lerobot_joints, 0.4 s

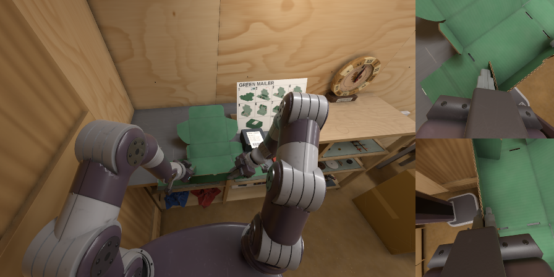R joints 25 30 19 118 -125 -44 19, 356 -188 946, 4 61 -79, 100 -7 -1, 7. L joints -24 13 37 116 -26 -21 -1, 413 -7 955, 43 -36 -83, -76 -64 -12, 0. Torso joints 740. Base. Camera 19 -16 1614, 65 -13 -75, -19 -98 0
{"right_j1.pos": 25.1, "right_j2.pos": 29.9, "right_j3.pos": 18.7, "right_j4.pos": 118.2, "right_j5.pos": -125.1, "right_j6.pos": -43.9, "right_j7.pos": 18.7, "right_grip.pos": 8, "left_j1.pos": -24.2, "left_j2.pos": 12.8, "left_j3.pos": 37.3, "left_j4.pos": 115.7, "left_j5.pos": -25.6, "left_j6.pos": -21.0, "left_j7.pos": -1.2, "left_grip.pos": 0, "t1.pos": 740.2, "forward.pos": 0.0, "left.pos": 0.0, "turn_left.pos": 0.0}

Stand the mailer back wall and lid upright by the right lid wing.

{"right_j1.pos": 25.2, "right_j2.pos": 30.0, "right_j3.pos": 18.7, "right_j4.pos": 118.2, "right_j5.pos": -125.2, "right_j6.pos": -44.0, "right_j7.pos": 18.7, "right_grip.pos": 0, "left_j1.pos": -13.1, "left_j2.pos": 12.2, "left_j3.pos": 38.5, "left_j4.pos": 119.0, "left_j5.pos": -41.9, "left_j6.pos": -29.5, "left_j7.pos": -8.6, "left_grip.pos": 0, "t1.pos": 740.2, "forward.pos": -0.1, "left.pos": -0.1, "turn_left.pos": 0.0}
